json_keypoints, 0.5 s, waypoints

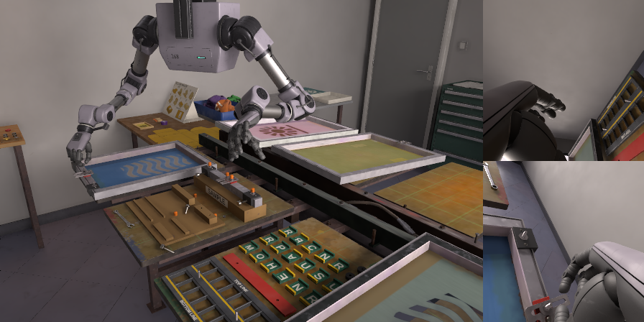R 326 -390 75, 0 0 -100, 98 19 0, 6, tips 15 32 108, 22 62 110, 5 44 74, -11 40 66, -27 37 60. L 427 413 282, 42 53 -74, -90 36 -26, 96, tips 15 12 123, 26 -105 124, 5 -106 125, -16 -106 122, -40 -102 103. Base. Camera 1361 842 668, -84 -40 -36, -43 90 0
{"right": {"points": [326.1, -390.0, 195.4, 313.0, -392.8, 75.4, 338.7, -387.8, 75.4], "thumb": [15.5, 31.5, 108.5], "index": [22.2, 61.7, 109.9], "middle": [5.0, 43.6, 73.7], "ring": [-11.3, 40.2, 66.0], "little": [-27.0, 37.5, 59.8]}, "left": {"points": [376.1, 349.7, 370.2, 374.8, 433.9, 266.9, 478.8, 392.0, 296.6], "thumb": [15.0, 12.0, 123.1], "index": [25.9, -105.4, 124.4], "middle": [5.0, -106.2, 125.3], "ring": [-16.1, -106.3, 121.7], "little": [-39.7, -102.0, 103.2]}, "base": [0.0, 0.0, 0.000]}

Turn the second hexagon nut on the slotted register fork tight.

{"right": {"points": [328.7, -388.2, 200.8, 315.8, -392.5, 80.9, 340.4, -383.5, 80.8], "index": [22.2, 61.9, 110.1], "middle": [5.0, 43.6, 73.8], "ring": [-11.5, 40.2, 65.6], "little": [-26.6, 37.5, 59.9]}, "left": {"points": [376.1, 350.0, 370.4, 374.9, 434.3, 267.1, 478.9, 392.4, 296.8]}, "base": [0.0, 0.1, 0.000]}
